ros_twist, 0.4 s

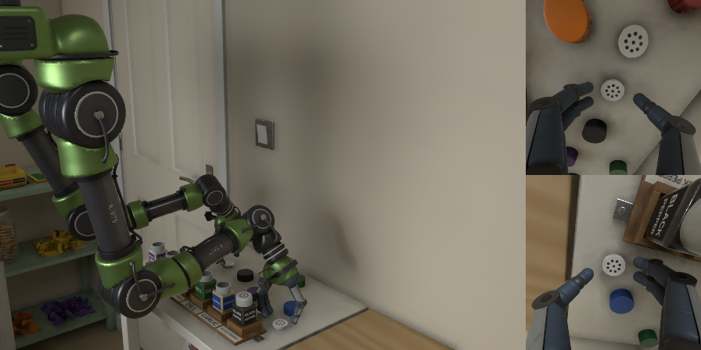R 515 -261 887, 0 1 -100, -36 93 1, 56, tips 0 -37 146, 12 36 146, -12 36 146. L 617 108 886, -1 0 -100, 98 21 -1, 56, tips 0 37 145, 12 -36 146, -12 -36 146. Base. Camera -296 -1220 1596, 60 75 -27, 78 -62 -1

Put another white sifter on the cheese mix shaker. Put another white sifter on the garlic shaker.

right_twist: {linear: {x: 0.001, y: 0.002, z: -0.004}, angular: {x: 0.00, y: 0.00, z: 0.00}}
right_gripper: {position: 0.050}
right_thumb: {thumb_x: 0.000, thumb_y: 0.012, thumb_z: 0.000}
right_index: {index_x: 0.000, index_y: -0.010, index_z: 0.000}
right_middle: {middle_x: 0.000, middle_y: -0.011, middle_z: 0.000}
left_twist: {linear: {x: 0.000, y: -0.001, z: -0.005}, angular: {x: 0.00, y: 0.01, z: 0.00}}
left_gripper: {position: 0.051}
left_thumb: {thumb_x: 0.000, thumb_y: -0.010, thumb_z: 0.000}
left_index: {index_x: 0.000, index_y: 0.011, index_z: 0.000}
left_middle: {middle_x: 0.000, middle_y: 0.011, middle_z: 0.000}
cmd_vel: {linear: {x: 0.000, y: 0.000}, angular: {z: 0.000}}
